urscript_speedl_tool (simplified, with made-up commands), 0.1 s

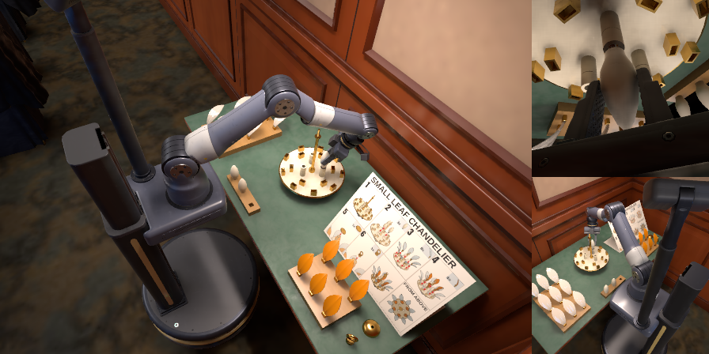R 237 962 873, -45 88 16, -33 0 -94, 34. Base. Camera 1096, 1 78 63, 100 -1 0

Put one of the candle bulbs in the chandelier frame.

speedl(in_tool([0.000, -0.002, -0.011, 0.78, 0.03, 1.40]), a=5)
rq_move(209)
set_base([0.000, 0.000, 0.00])
